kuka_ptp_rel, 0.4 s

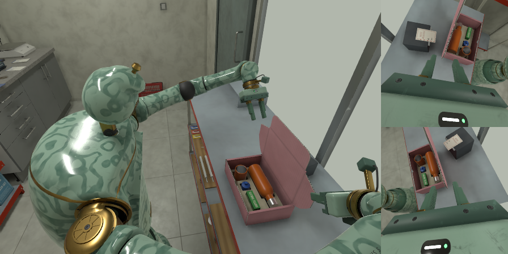R joints 110 36 -85 54 -82 99 -94, 654 -203 233, 8 68 -73, 99 -13 0, 40. L joints 100 34 -62 54 -105 111 -95, 653 209 224, 7 -67 -74, -99 -12 1, 40. Torso joints 247. Base. Camera 264 -480 722, 11 80 -59, 99 -16 -4

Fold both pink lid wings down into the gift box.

R: PTP_REL {A1 -3.07, A2 -4.95, A3 -1.00, A4 -5.04, A5 0.33, A6 1.49, A7 -8.28}
R: GRIP(32.6)
L: PTP_REL {A1 -0.33, A2 -6.10, A3 -2.63, A4 -6.62, A5 0.47, A6 0.89, A7 -7.46}
L: GRIP(32.8)
